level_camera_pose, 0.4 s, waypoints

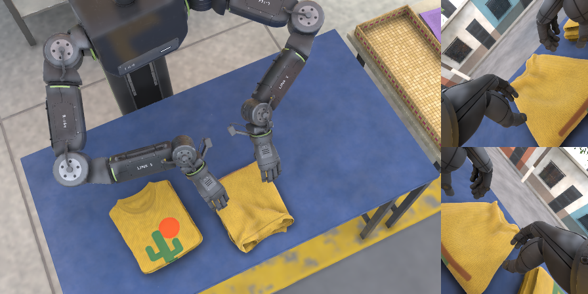R -64 1402 524, 4 100 -5, 69 -6 -72, 33, tips 12 17 105, 17 62 105, 3 62 106, -10 63 102, -23 64 92. L 70 1403 600, 2 100 -7, -28 7 96, 33, tips 13 -16 105, 18 -62 105, 4 -63 106, -11 -63 102, -23 -64 91. Base. Camera 2268, -4 90 44, 100 4 0
R484850381504600495569494428033t500500500i500500500m500500500r500500500l500500500 L518851400502600493472507596033t500500500i500500500m500500500r500500500l500500500 B500500500

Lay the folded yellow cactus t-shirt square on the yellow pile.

R481852385504600496569494428032 L515852404502600494472507596034
